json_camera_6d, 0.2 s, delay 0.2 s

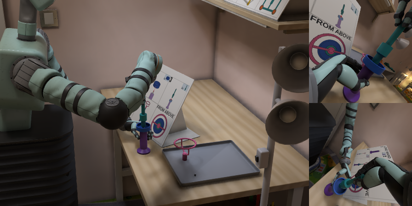R -46 -7 1550, 3 92 40, -23 -38 90, 5, tips 13 31 105, 17 47 106, 3 49 106. L -43 131 1615, 23 53 -82, -97 9 -22, 23, tips 11 -21 104, 17 -55 105, 2 -56 105. Base. Camera 1555, 0 -92 -39
{"right": {"position": [-0.046, -0.007, 1.550], "rotation": [-0.972, 0.119, -0.202, -0.233, -0.379, 0.896], "gripper": 0.005, "thumb": [0.013, 0.031, 0.105], "index": [0.017, 0.047, 0.106], "middle": [0.003, 0.049, 0.106]}, "left": {"position": [-0.043, 0.131, 1.615], "rotation": [0.037, -0.843, -0.536, -0.972, 0.094, -0.216], "gripper": 0.023, "thumb": [0.011, -0.021, 0.104], "index": [0.017, -0.055, 0.105], "middle": [0.002, -0.056, 0.105]}, "base": [0.000, 0.000, 0.000]}

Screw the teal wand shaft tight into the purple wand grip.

{"right": {"position": [-0.045, -0.002, 1.552], "rotation": [-0.972, 0.116, -0.204, -0.233, -0.380, 0.895], "gripper": 0.000, "thumb": [0.015, 0.045, 0.100], "index": [0.017, 0.037, 0.102], "middle": [0.003, 0.043, 0.103]}, "left": {"position": [-0.042, 0.135, 1.617], "rotation": [0.040, -0.840, -0.541, -0.972, 0.094, -0.217], "gripper": 0.008, "thumb": [0.014, -0.065, 0.078], "index": [0.016, -0.025, 0.089], "middle": [0.004, -0.039, 0.097]}, "base": [0.000, 0.000, 0.001]}
